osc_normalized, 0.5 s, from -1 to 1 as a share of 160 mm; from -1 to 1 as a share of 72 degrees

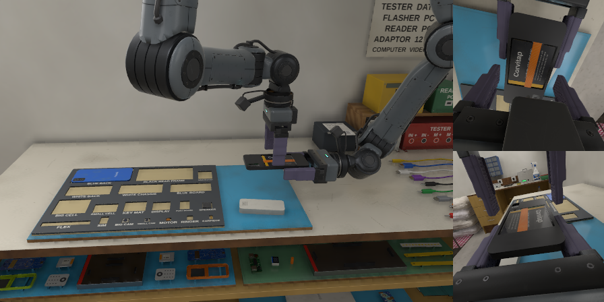R 154 -36 99, 37 93 0, 93 -37 0, 77. L 165 -10 139, 0 -1 -100, -93 37 0, 86. Base. Camera -499 472 499, 81 -42 -40, -46 -89 1

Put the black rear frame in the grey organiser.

[0.000, 0.000, 0.000, 0.000, 0.000, 0.000, -0.34, 0.000, 0.000, -0.056, 0.000, 0.000, 0.000, -0.83, 0.000, 0.000, 0.000]
